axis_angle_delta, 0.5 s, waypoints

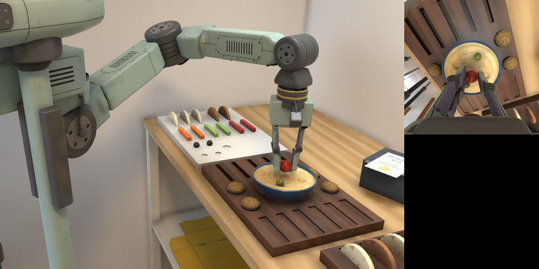R 550 -354 95, 0 0 -100, 55 -83 0, 25. Base. Camera -270 -729 517, 74 55 -38, 60 -80 2

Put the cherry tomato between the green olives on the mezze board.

position: 0.0 0.0 -1.7; rotation: -0.95 -0.08 -0.29 0.1; gripper: 2.4
base: 0.0 0.0 0.0
